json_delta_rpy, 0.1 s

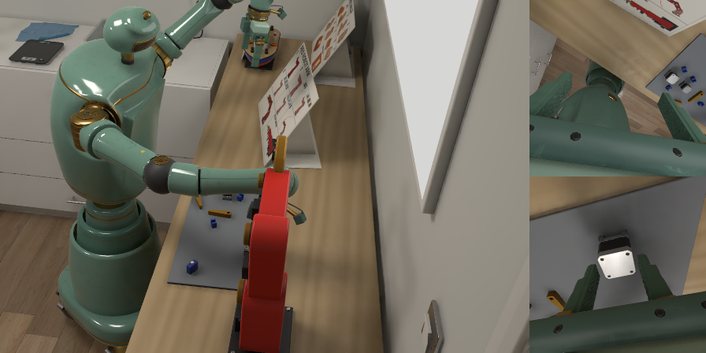R 596 -366 69, -25 -3 -97, 13 -99 0, 50. L 440 176 342, -14 -2 -99, 48 -88 -5, 110. Base. Camera 807 -1513 1128, -14 80 -59, 97 21 6

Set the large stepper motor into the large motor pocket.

{"right": {"position": {"x": -0.4, "y": 0.0, "z": -6.0}}}
